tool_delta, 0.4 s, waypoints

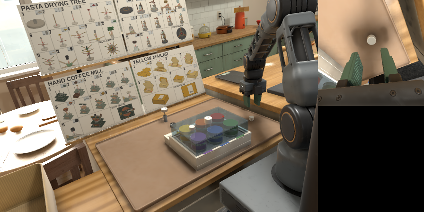R 356 451 928, -1 100 0, 99 1 14, 36. Base. Camera 552, -5 41 91, 99 13 0

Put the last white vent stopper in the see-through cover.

R501501569500500501500 B500500500
